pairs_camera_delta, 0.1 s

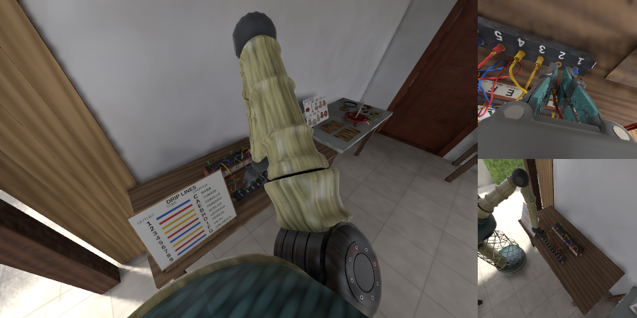R 53 140 956, -21 52 82, -79 40 -46, 12. Base. Head -45 42. Camera 859, 0 -75 -67

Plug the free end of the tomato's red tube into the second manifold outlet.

position x=-9 y=-6 z=+10 grip=-11 | base forward=+0 left=+0 turn_left=+0.0 | head pan=+0.1 tilt=+0.0
